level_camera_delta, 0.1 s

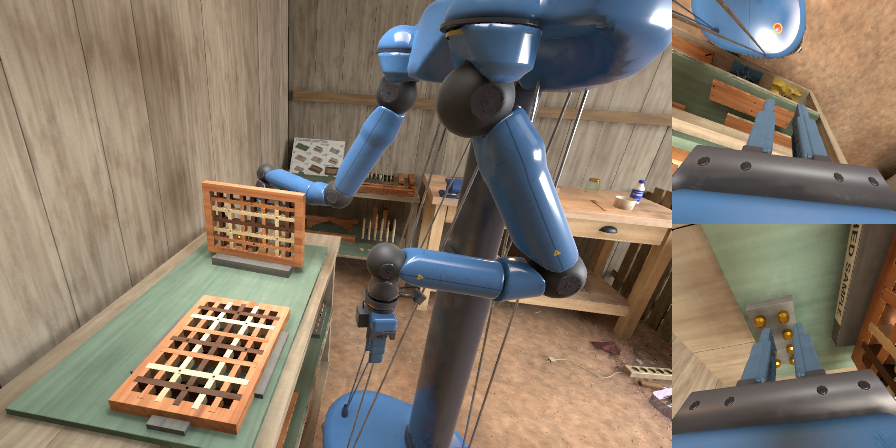R -288 539 1237, -20 98 2, -16 -1 -99, 24. L 114 530 561, 0 100 0, 11 0 -99, 24. Base. Camera 1472, 2 38 92, 100 -6 0

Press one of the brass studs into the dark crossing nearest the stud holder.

R495516503501500498500 L500500500 B500500500
